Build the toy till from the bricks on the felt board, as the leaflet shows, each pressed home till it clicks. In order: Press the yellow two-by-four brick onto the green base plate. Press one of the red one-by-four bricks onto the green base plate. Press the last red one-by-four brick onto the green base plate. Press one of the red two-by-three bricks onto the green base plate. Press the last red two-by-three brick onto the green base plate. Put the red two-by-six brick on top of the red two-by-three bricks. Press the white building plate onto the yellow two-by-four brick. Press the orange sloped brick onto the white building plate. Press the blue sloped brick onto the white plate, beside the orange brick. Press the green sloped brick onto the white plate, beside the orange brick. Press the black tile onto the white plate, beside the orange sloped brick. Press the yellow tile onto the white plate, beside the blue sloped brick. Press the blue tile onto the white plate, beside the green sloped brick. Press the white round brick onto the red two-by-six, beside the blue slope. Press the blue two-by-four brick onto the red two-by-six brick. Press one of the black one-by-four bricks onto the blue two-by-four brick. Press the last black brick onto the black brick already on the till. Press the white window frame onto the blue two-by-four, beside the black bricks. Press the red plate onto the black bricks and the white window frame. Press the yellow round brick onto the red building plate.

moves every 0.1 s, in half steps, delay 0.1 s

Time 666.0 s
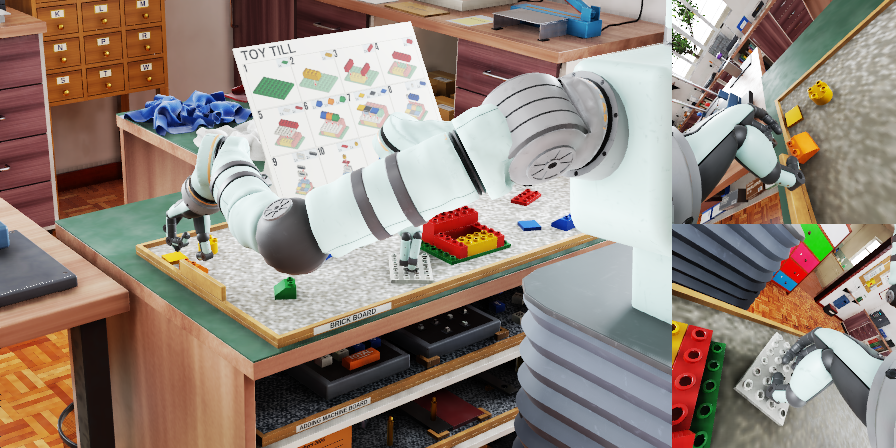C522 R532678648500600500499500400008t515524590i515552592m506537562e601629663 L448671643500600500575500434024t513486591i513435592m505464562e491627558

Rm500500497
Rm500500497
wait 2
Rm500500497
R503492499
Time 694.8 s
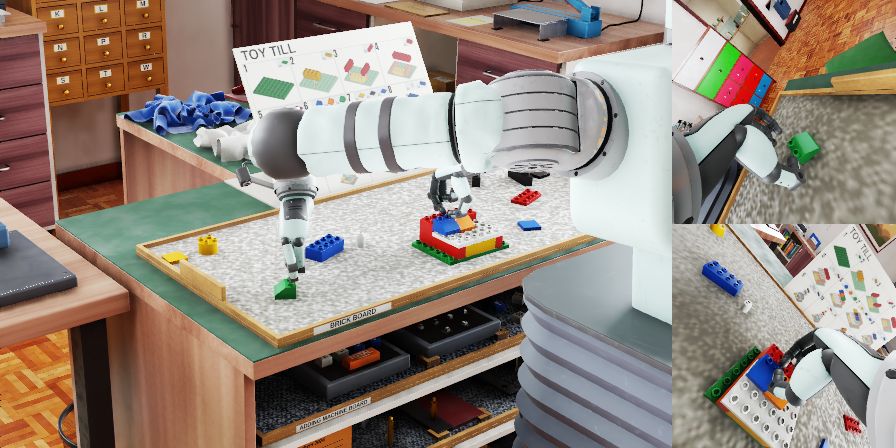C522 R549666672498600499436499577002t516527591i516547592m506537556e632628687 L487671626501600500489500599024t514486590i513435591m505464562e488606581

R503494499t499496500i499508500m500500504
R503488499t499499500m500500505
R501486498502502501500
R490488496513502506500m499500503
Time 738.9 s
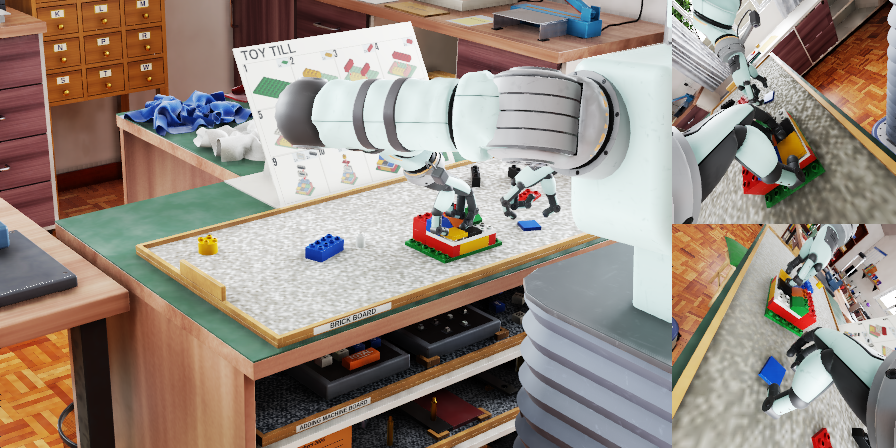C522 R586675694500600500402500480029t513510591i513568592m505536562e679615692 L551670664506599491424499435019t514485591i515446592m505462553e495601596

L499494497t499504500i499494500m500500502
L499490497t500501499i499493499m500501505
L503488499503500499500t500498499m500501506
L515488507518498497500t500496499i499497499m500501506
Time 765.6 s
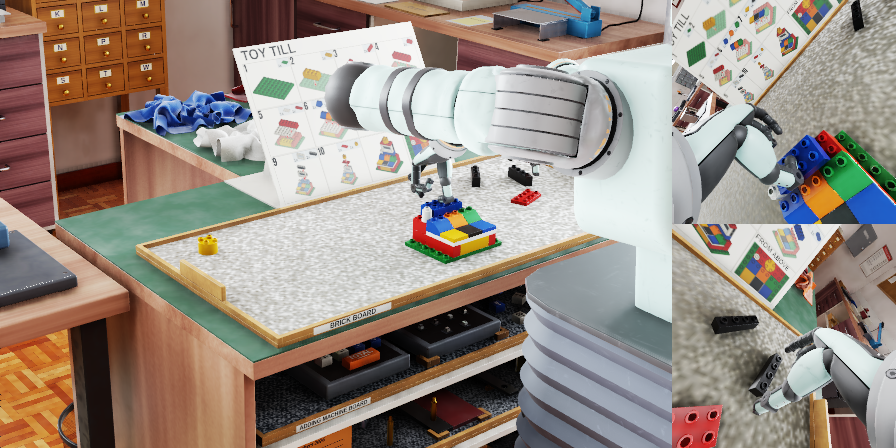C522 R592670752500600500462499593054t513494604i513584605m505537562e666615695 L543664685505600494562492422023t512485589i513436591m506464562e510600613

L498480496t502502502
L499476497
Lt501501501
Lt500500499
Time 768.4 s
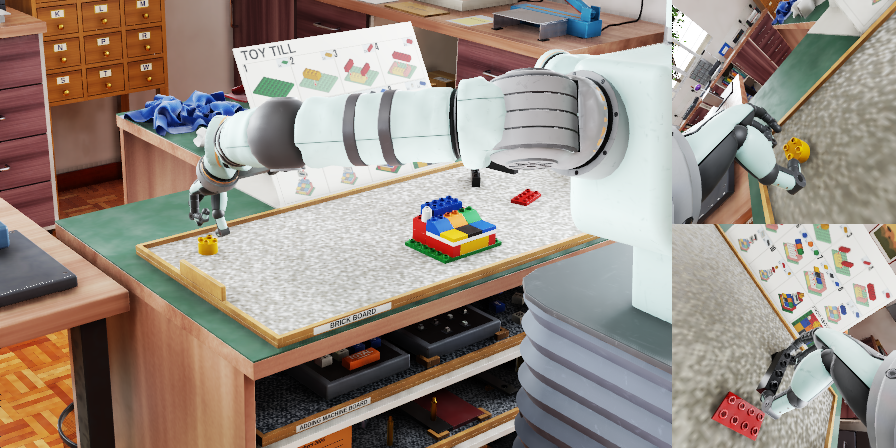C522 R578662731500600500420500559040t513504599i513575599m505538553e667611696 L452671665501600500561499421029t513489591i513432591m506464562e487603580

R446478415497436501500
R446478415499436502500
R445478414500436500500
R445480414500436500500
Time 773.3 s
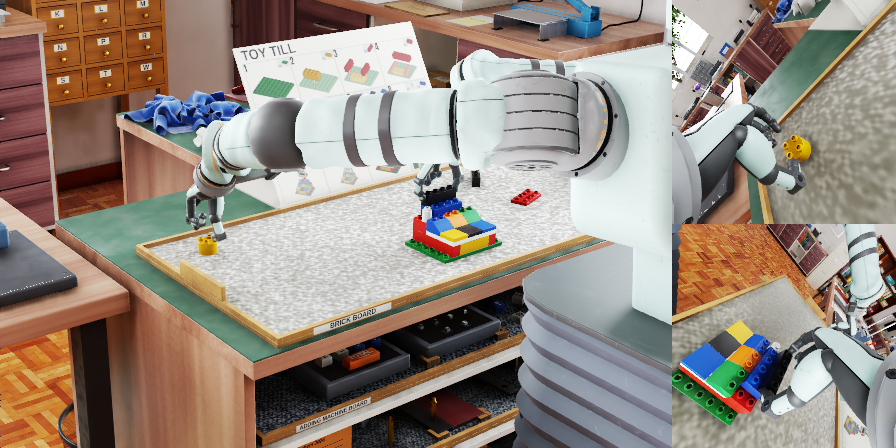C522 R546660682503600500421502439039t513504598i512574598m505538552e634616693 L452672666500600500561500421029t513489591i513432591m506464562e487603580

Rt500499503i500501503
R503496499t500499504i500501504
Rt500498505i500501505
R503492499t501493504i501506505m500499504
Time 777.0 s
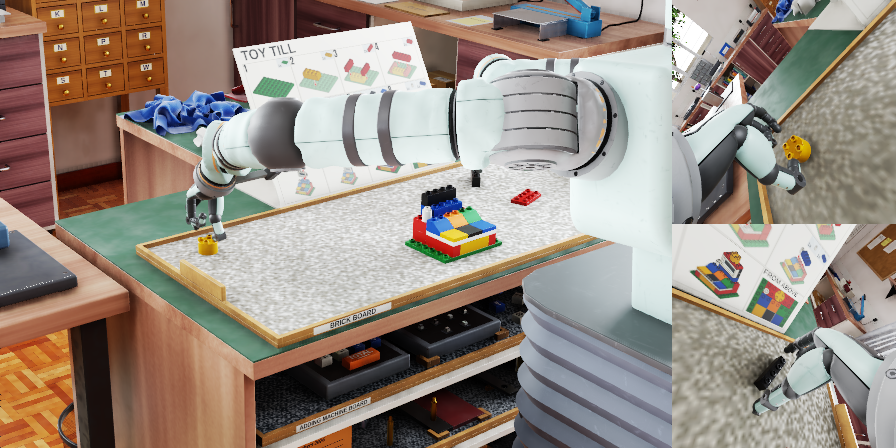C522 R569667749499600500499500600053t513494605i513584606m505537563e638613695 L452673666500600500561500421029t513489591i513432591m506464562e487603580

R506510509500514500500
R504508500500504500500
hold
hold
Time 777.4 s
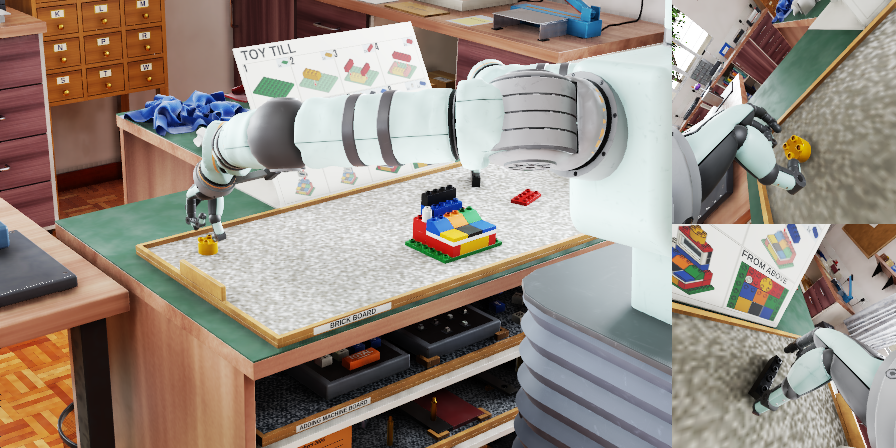C522 R570670752500600500508500600053t513494605i513584606m505537563e636614694 L452672666500600500561500421029t513489591i513432591m506464562e487603580

hold
R501498498
R501500498t500502500i500499500
R502510497t500505499i500497499
R502520497t500504498e487504494
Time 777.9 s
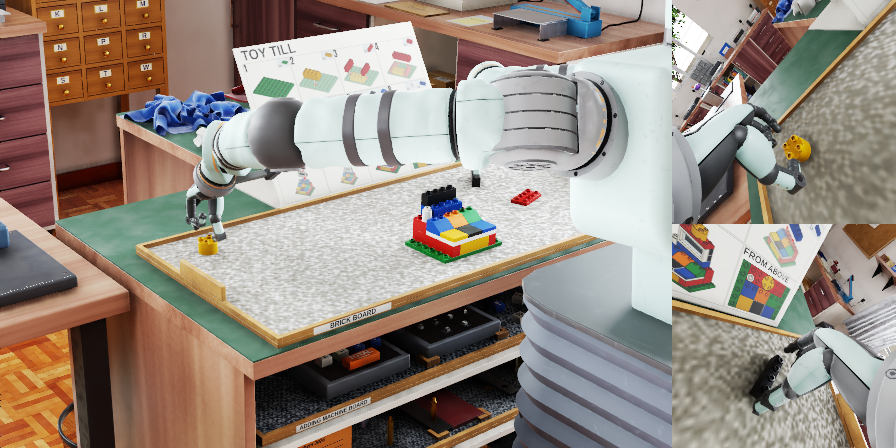C522 R570671752500600500507500600051t513495605i513582606m505537563e635615694 L452672666500600500561500421029t513489591i513432591m506464562e487603580

R502520497t500504496
R502514497t500504494i500497494
Rt500504494i500496494
Rt500505494i500496494
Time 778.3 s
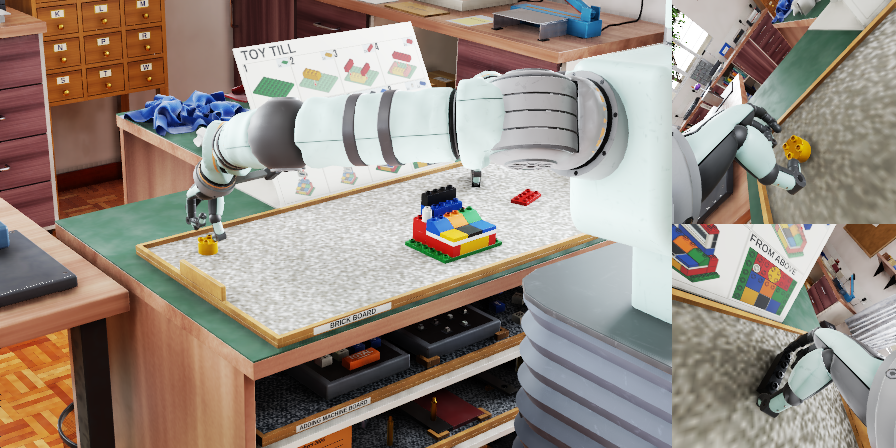C522 R570675751500600500507500600044t513501601i513579604m505537563e634616693 L452672666500600500561500421029t513489591i513432591m506464562e487603580

Ri499499499
Rt500504501i500496502m500500499
Rt499506503i500491503m500500497
Rt500507502i501489501
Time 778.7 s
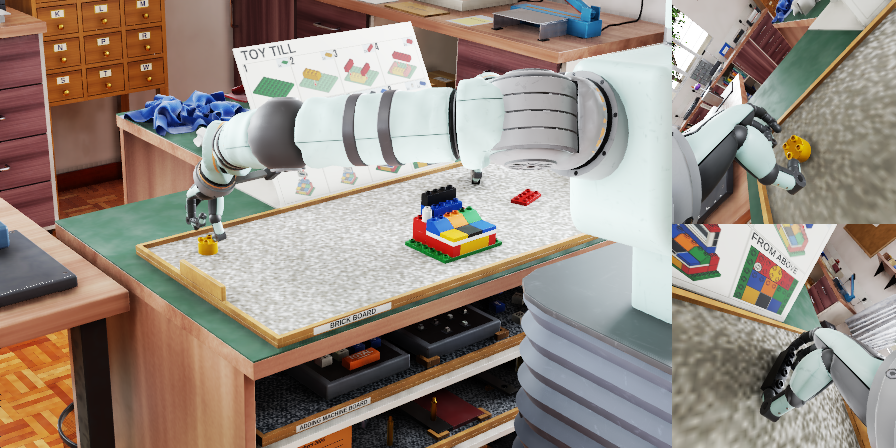C522 R570675751500600500507500600040t513504597i513577600m505537562e634616693 L452672666500600500561500421029t513489591i513432591m506464562e487603580

R503492499t500508501m500500497
R503484499t501509499m500500497
R502472497
R501464494500498500500m500500497
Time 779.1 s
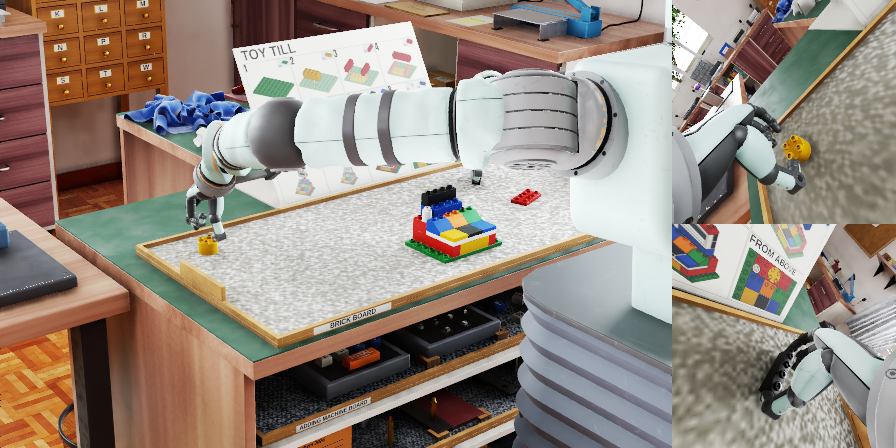C522 R570674752500600500507500600039t513504599i513575601m505537559e634615693 L452672666500600500561500421029t513489591i513432591m506464562e487603580

R498466485500486500500
R493472470500472500500t499506499m500500497
R488474455500458500500
R482474442500448500500
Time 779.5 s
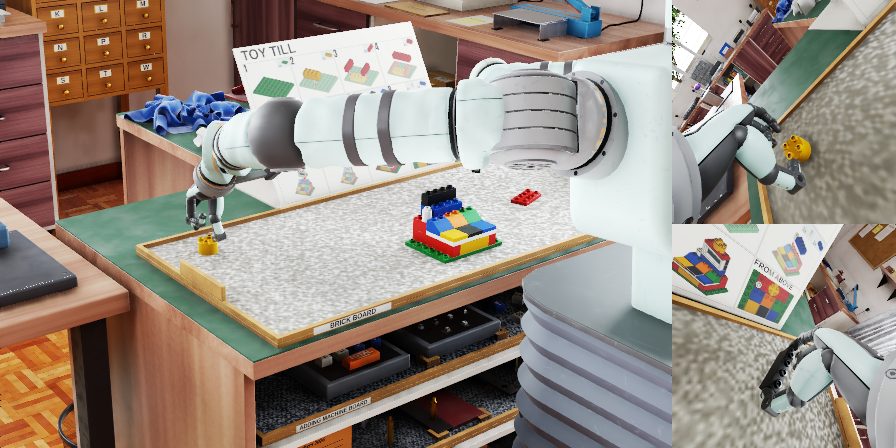C522 R569668748500600500496500600038t514506599i513577601m505537556e639613695 L452673666500600500561500421029t513489591i513432591m506464562e487603580

R480474436500442500500m500501498e537488509
R480474434500438500500e533486508
R478476433497436501500e527488505
R479476435497436501500
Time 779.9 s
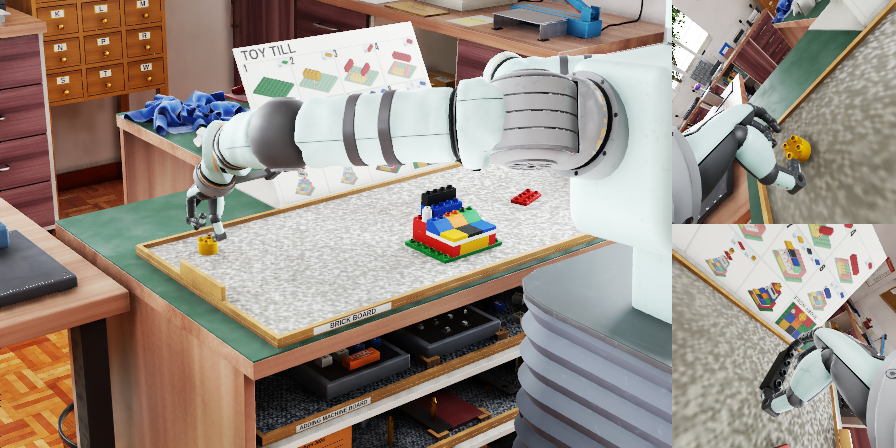C522 R564662733500600501449499586038t514506599i513577601m505538553e650610697 L452672666500600500561500421029t513489591i513432591m506464562e487603580

R480476434497436501500
R480478434498438499500
R477478434500438500500
R477478434499438502500
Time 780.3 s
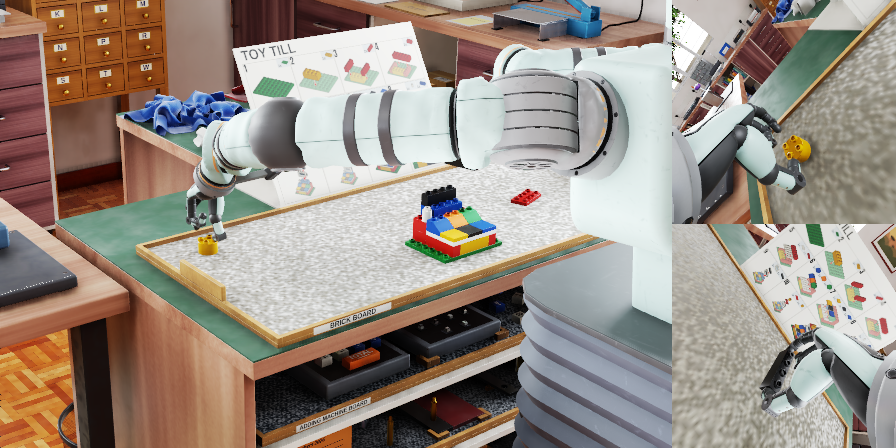C522 R560658720501600501418500558038t514506599i513577601m505538553e652608698 L452672666500600500561500421029t513489591i513432591m506464562e487603580

R478476433497436501500
R480476434497436501500
R479476435499438502500
R477478434500438500500
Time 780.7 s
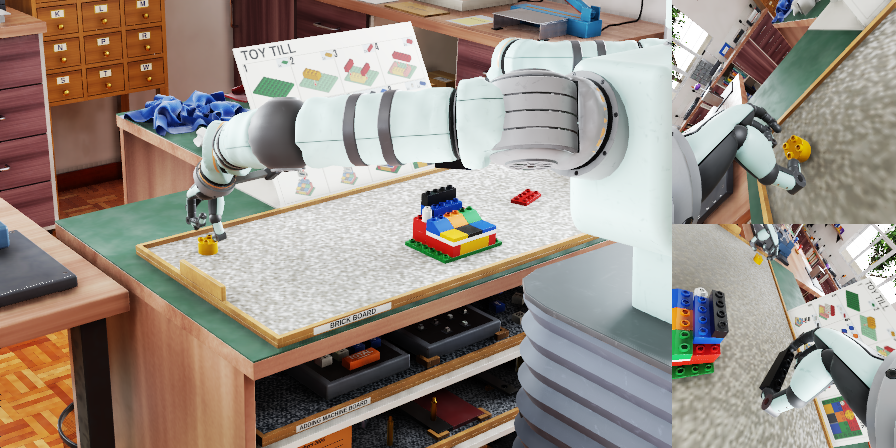C522 R555654706500600500401500514038t514506599i513577601m505538553e651607698 L452672666500600500561500421029t513489591i513432591m506464562e487603580

R478486433498436499500
R479492435497438501500
R480496441499444502500
R483496447500450500500
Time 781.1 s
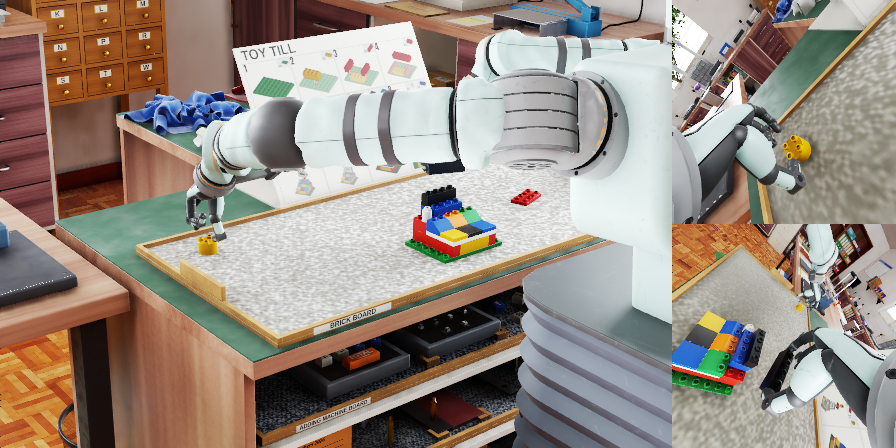C522 R549651692500600500406500466038t514506599i513577601m505538553e643608697 L452672666500600500561500421029t513489591i513432591m506464562e487603580

R489498460500462500500
R493500472500476500500
R498502485500488500500
R501506494t498505499
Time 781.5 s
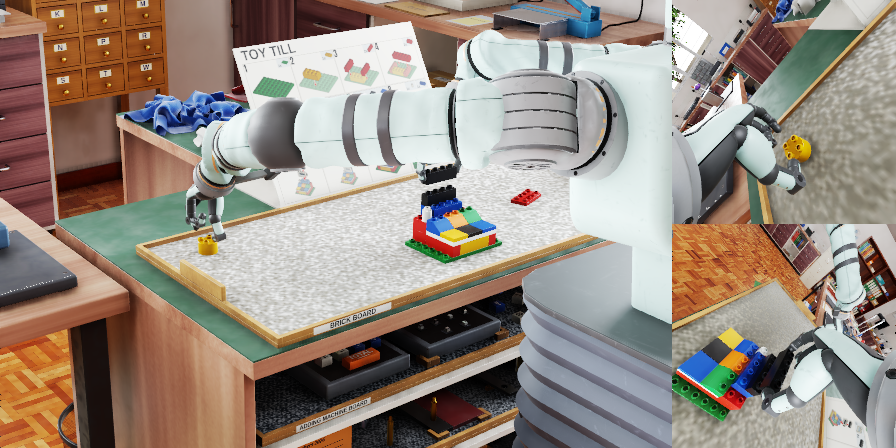C522 R546651682500600500421500439038t514506599i513577601m505538553e636610695 L452673666500600500561500421029t513489591i513432591m506464562e487603580

hold
hold
hold
hold
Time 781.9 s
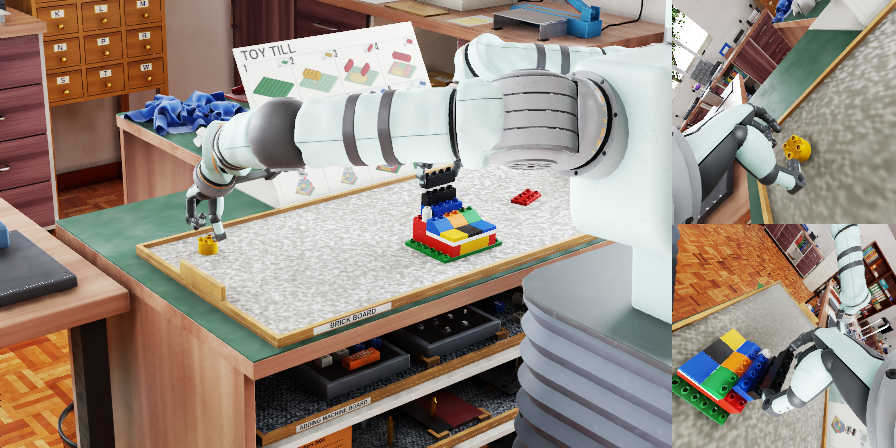C522 R546652682500600500421500439038t512506599i513577601m505538553e635611695 L452672666500600500561500421029t513489591i513432591m506464562e487603580

hold
R506502499506500506500
R508506498511500509500
R507504500
R506502499
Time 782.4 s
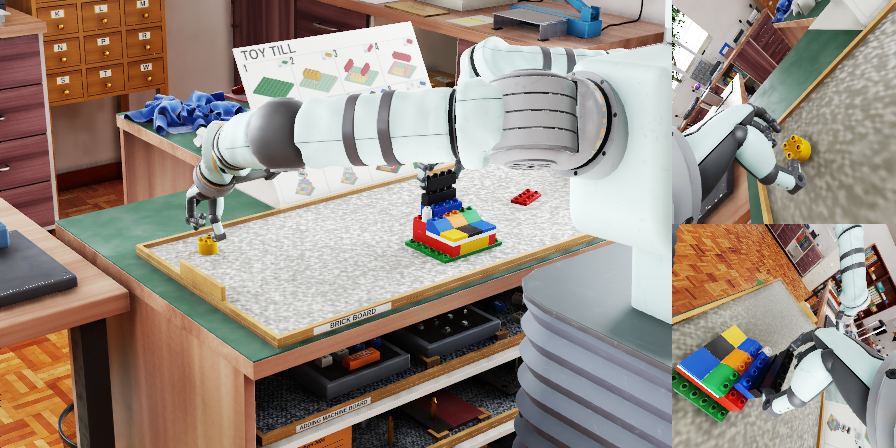C522 R547654682496600505421500439038t512506599i513577601m505538553e638612695 L452673666500600500561500421029t513489591i513432591m506464562e487603580

R503504499
R501504498
R501502498
hold
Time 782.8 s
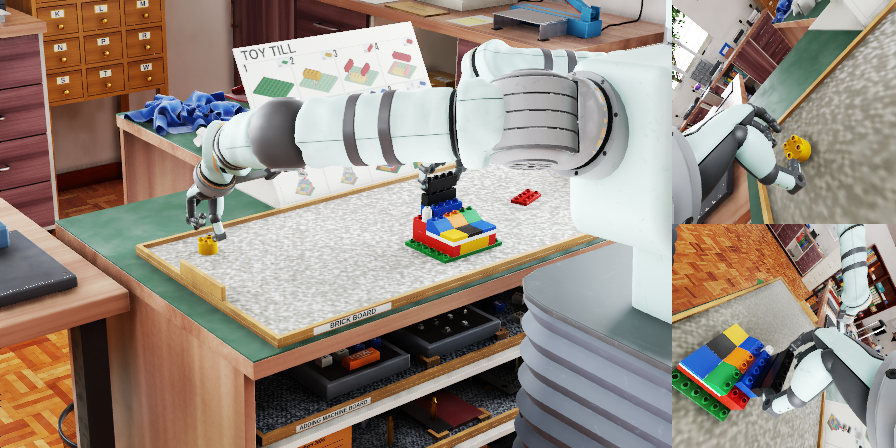C522 R547654682496600505421500439038t512506599i513577601m505538553e638612695 L452672666500600500561500421029t513489591i513432591m506464562e487603580

hold
R503496499
R503492499t501505499
hold
R501496498
hold
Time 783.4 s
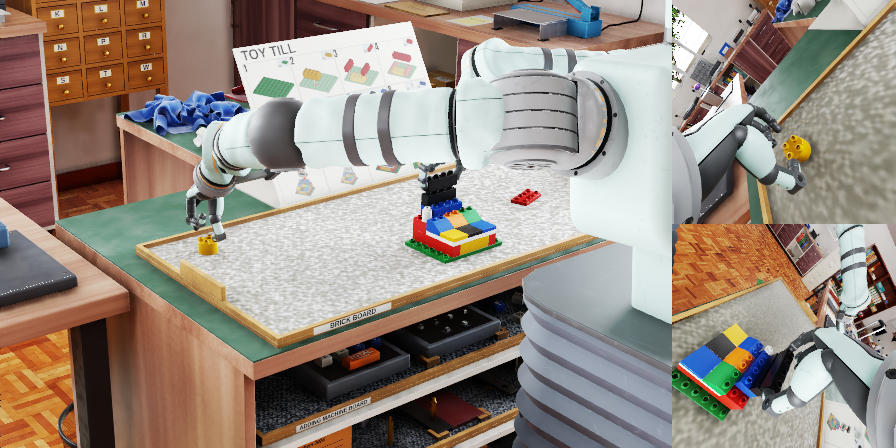C522 R547654683496600505421500439038t513506599i513577601m505538553e638612695 L452673666500600500561500421029t513489591i513432591m506464562e487603580

R502500497
R502502497
R503504499
R503504499
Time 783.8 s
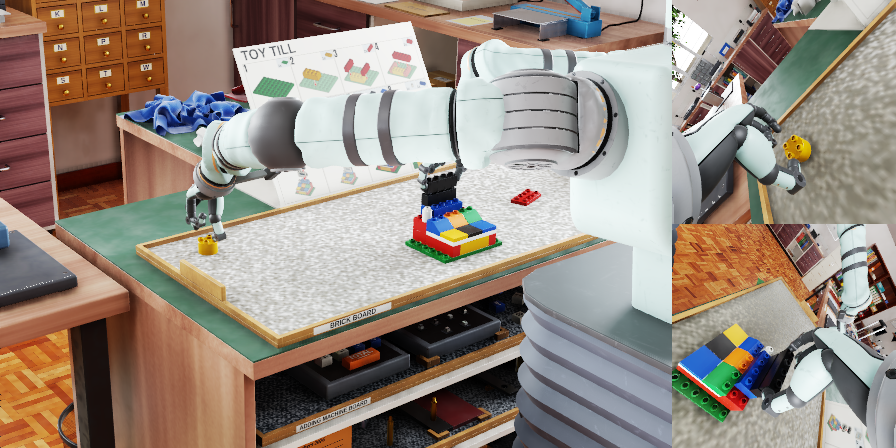C522 R547654682496600505421500439038t514506599i513577601m505538553e638612695 L452672666500600500561500421029t513489591i513432591m506464562e487603580

hold
hold
R500502500499502497500t499512498i501481498
R500504500499502494500t500520496i502473495m500500501
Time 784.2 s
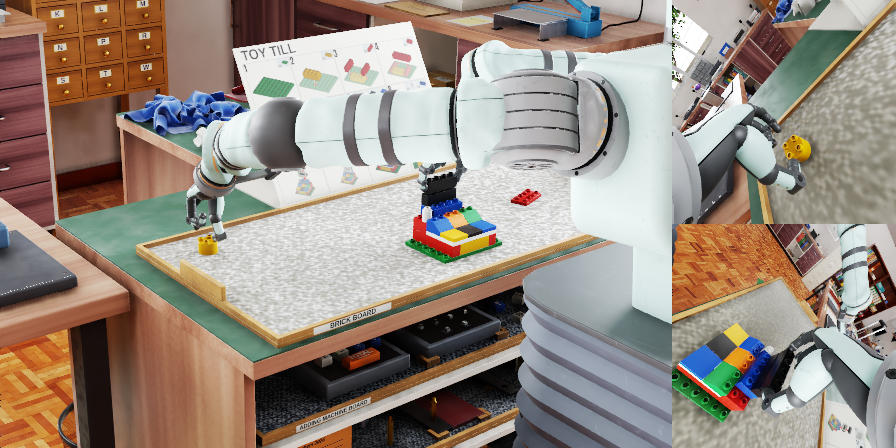C522 R547655682496600505421500439038t513506598i513577601m505538553e638612695 L452672666500600500561500421029t513489591i513432591m506464562e488603581

R502508501499500494500t500521496i502472495
R502512501m500500499
R503516499t501521496m500500499
R503516499t501522495
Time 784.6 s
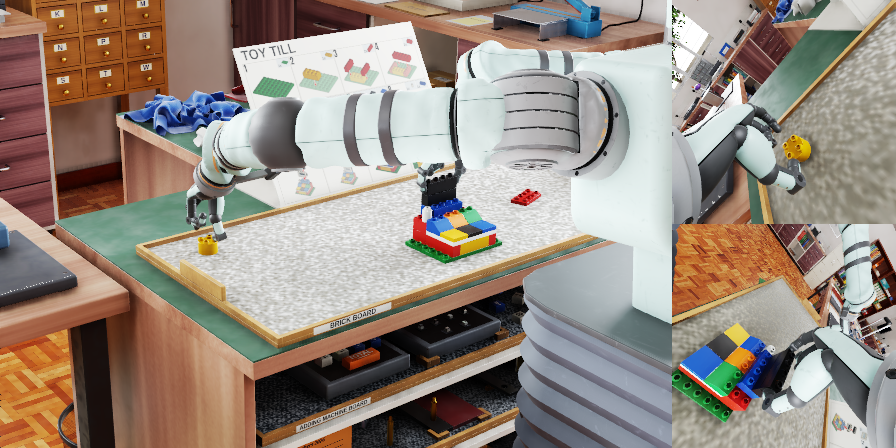C522 R546656682499600504421502439037t513506599i512576600m505538553e636612695 L452672666500600500561500421029t513489591i513432591m506464562e488603581

hold
hold
R500508500
R500504500
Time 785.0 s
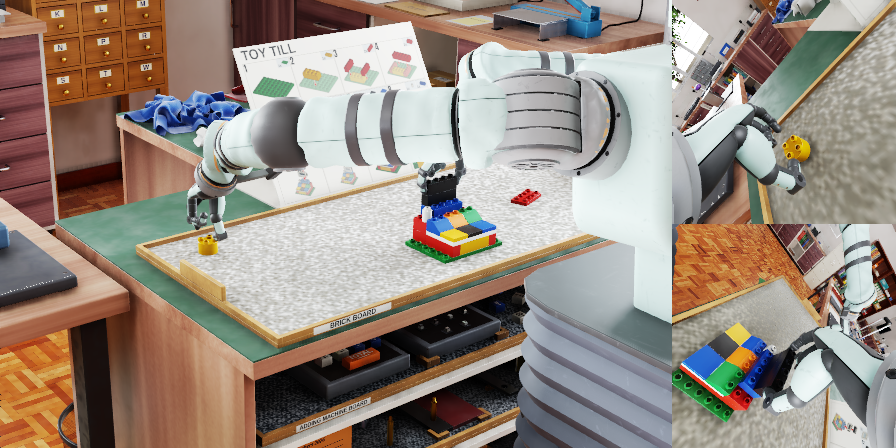C522 R547656682499600504421501439037t513508599i512577600m505538553e637613695 L452672666500600500561500421029t513489591i513432591m506464562e488603581

R500504500
hold
R501504498
hold
Rt501517497i502479498
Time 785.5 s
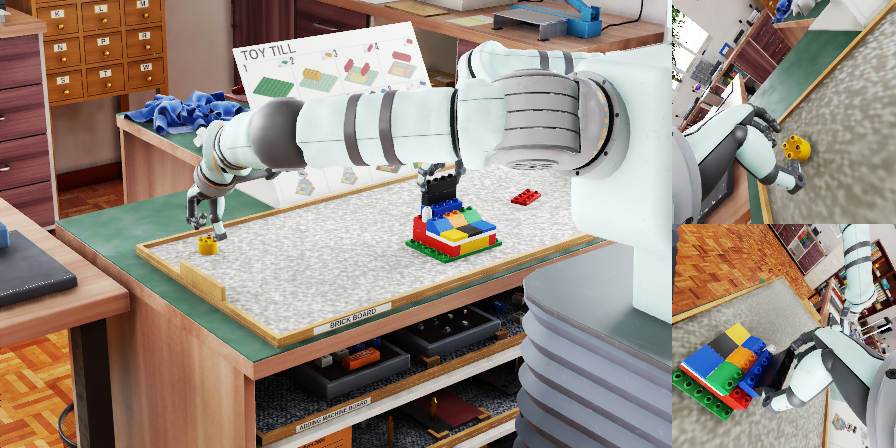C522 R547656682499600504421502439037t513507599i512577600m505538553e636612695 L452672666500600500561500421029t513489591i513432591m506464562e488603581

R501500498t500506499i500493500
R503496499500500500500t500500502i500501501
Rt500500503i500501502
Rt500500504i500501504
R503496499t500500504i500499504
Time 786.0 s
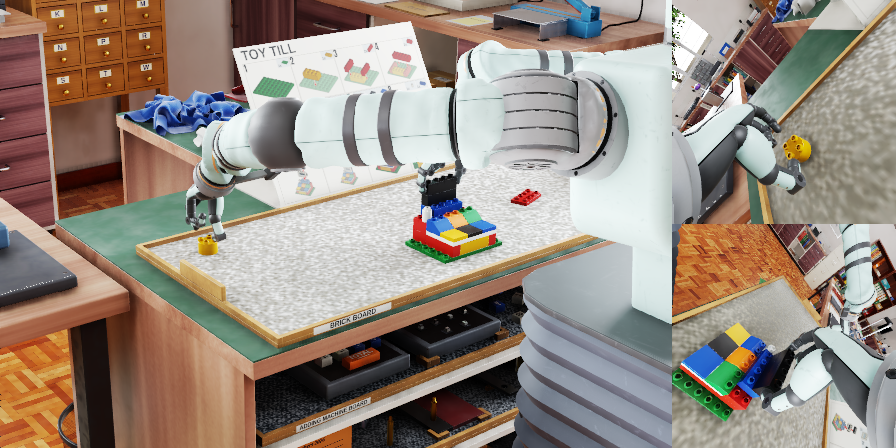C522 R547656682499600504421502439041t513505602i512580602m505538553e637612695 L452672666500600500561500421029t513489591i513432591m506464562e487603580

R503494499t500496504i500505503m500500501
R503492499t501489501m500499505
R503490499t501488499i501507499m500498506
R501486498t500491499m500499506
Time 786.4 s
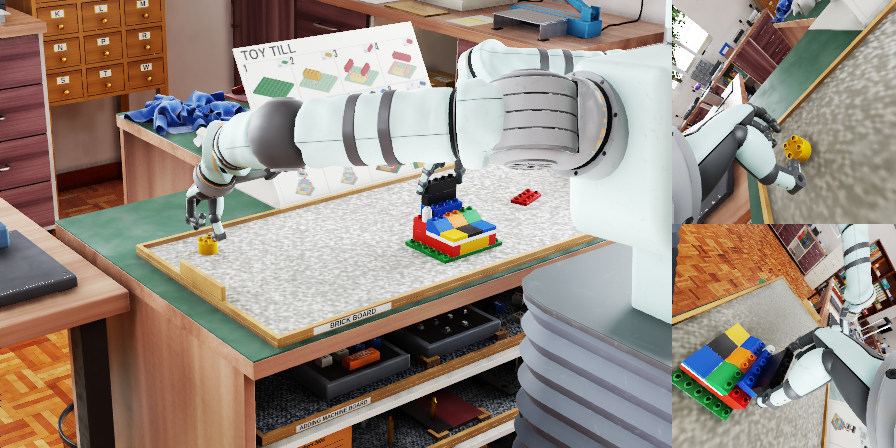C522 R547655683499600504421502439050t513498605i512585605m506537555e637612695 L452672666500600500561500421029t513489591i513432591m506464562e487603580

R501482498t499494499m500500505
R503478499
R503478499
R503486499m500500501
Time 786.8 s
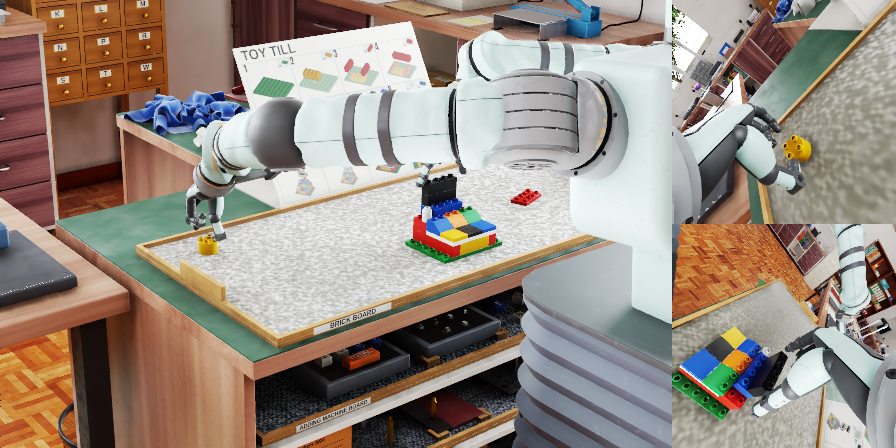C522 R547651683499600504421502439058t513491604i513586605m505536561e637609696 L452672666500600500561500421029t513489591i513432591m506464562e487603580

hold
hold
R503484499t500502501i500498501
R504472500500502500500i500497501
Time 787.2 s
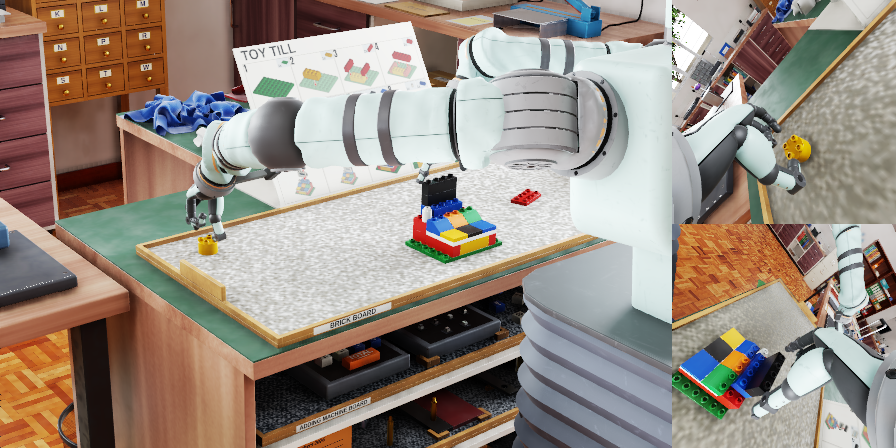C522 R547650683499600504421502439058t513490604i513586605m505536562e637609696 L452672666500600500561500421029t513489591i513432591m506464562e487603580

R520480513500512500500t500511503i500489503m500500499
R543492529500526500500t500501500i500499500m500500501
R566496545499540502500t500507502i500493501m500500499
R581498559497552501500t500498499i500506498m500500501
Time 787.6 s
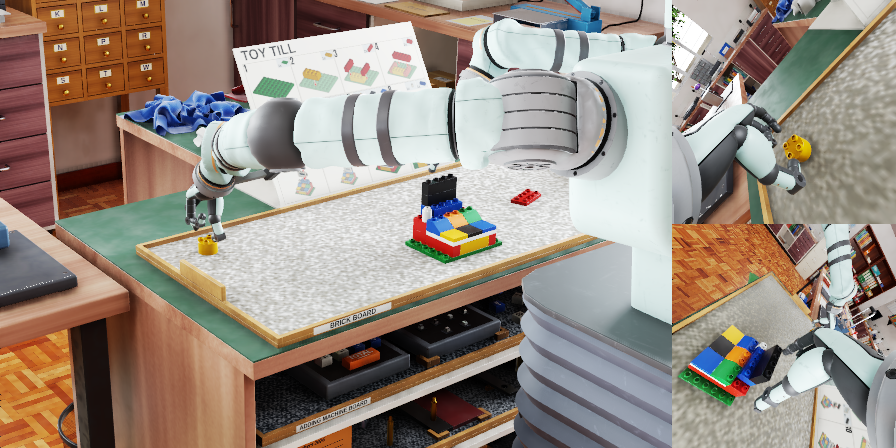C522 R555647689500600504411501455049t513496605i513580606m505536562e648606698 L452673666500600500561500421029t513489591i513432591m506464562e487603580

R590498564498558499500i500505499
R591500565498560499500t500497499
R591510565497560501500
R590520567500558500500
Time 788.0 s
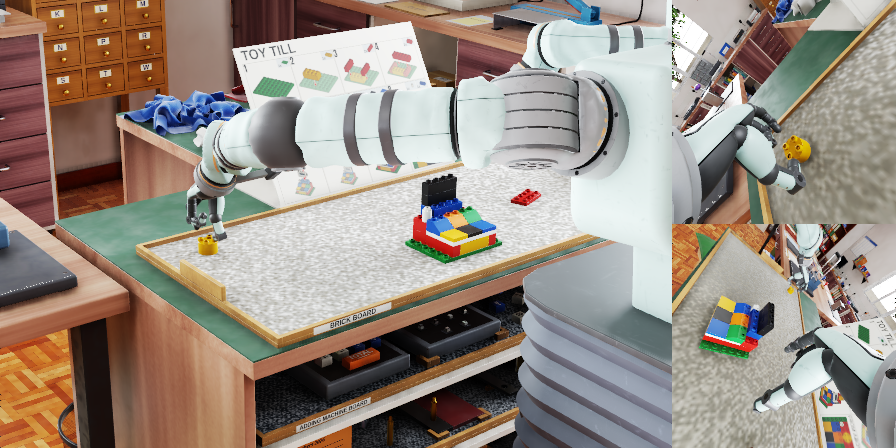C522 R572647702501600502400501494052t513495605i513585605m505536563e665603698 L452672666500600500561500421029t513489591i513432591m506464562e487603580

R590524567500558500500
R590524564498560499500
R590524564500560500500
R590524567500560500500
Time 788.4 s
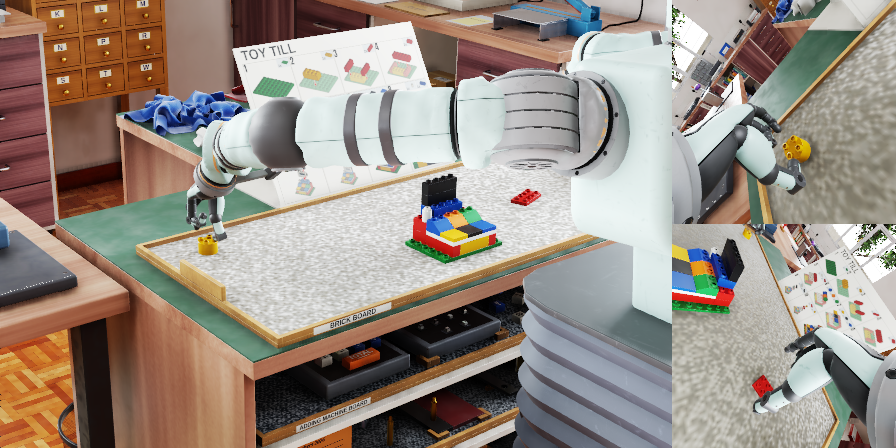C522 R592653717501600501408501539053t513494604i513585605m505536563e683599693 L452672666500600500561500421029t513489591i513432591m506464562e487603581

R590524567499560502500
R588524563500558500500
R581524559500554500500
R572522551500548500500
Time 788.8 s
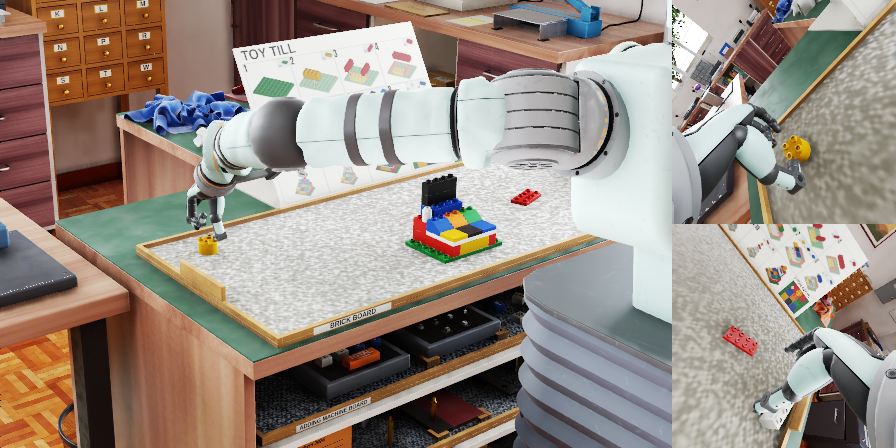C522 R612659732500600500434500575053t513494604i513585605m505536563e694597688 L452672666500600500561500421029t513489591i513432591m506464562e488603581

R554522538502536501500
R535522526503524499500
R517518510501512498500
R504510500
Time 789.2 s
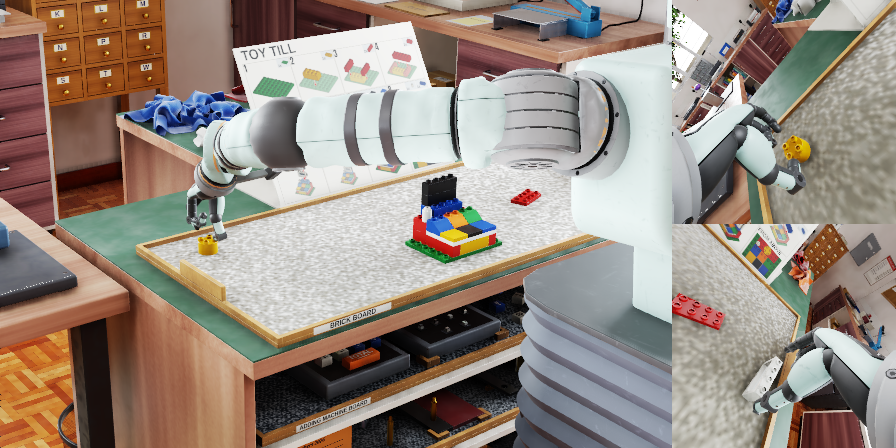C522 R623665740500600500454500589053t513494604i513585605m505536563e697597686 L452672666500600500561500421029t513489591i513432591m506464562e488603581

hold
R499498497500500500500
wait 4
R499496497
hold
hold
R500514496t500503500i500498500
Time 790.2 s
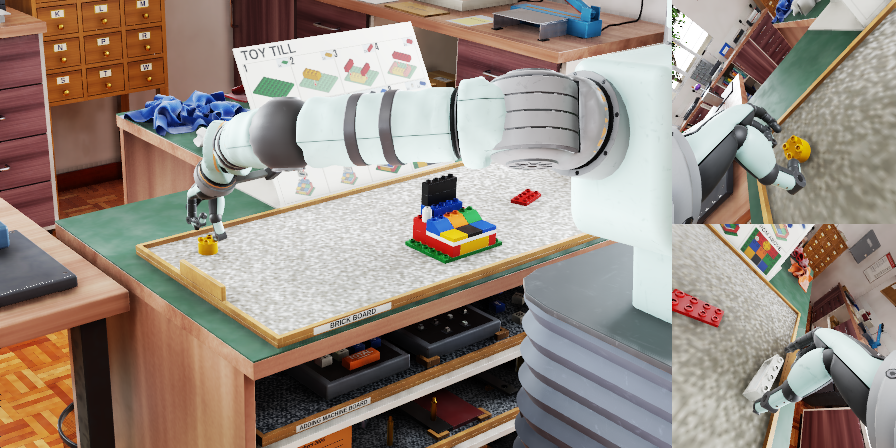C522 R623666740500600500455500589053t513494604i513585605m505536563e697598686 L452672666500600500561500421029t513489591i513432591m506464562e488603581

R500530496t500505497i500496499
R499530497t500505496i500496498
R501518498t500505494i500495495
R500506496t500504494i500496494
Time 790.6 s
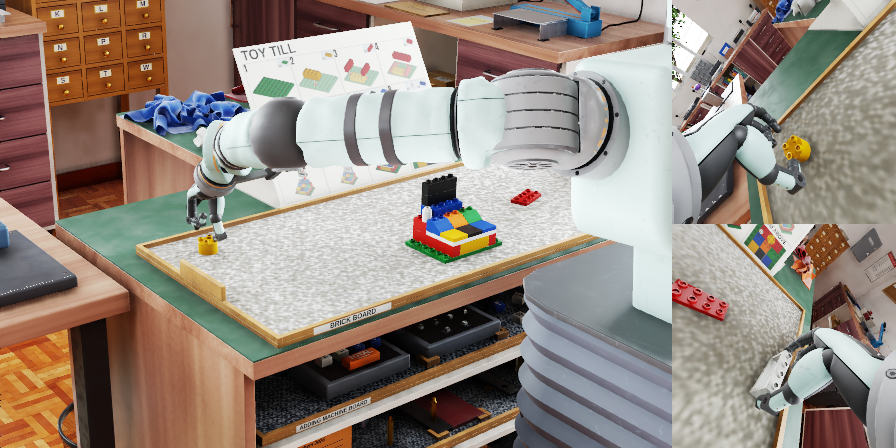C522 R623671739500600500455500589046t513499603i513580605m505536563e696602686 L452672666500600500561500421029t513489591i513432591m506464562e488603581

Rt500505494i500496494
R501496498t500505496i500498498
Rt500504501i500497502m500500499
Rt500505502i500492503m500500497
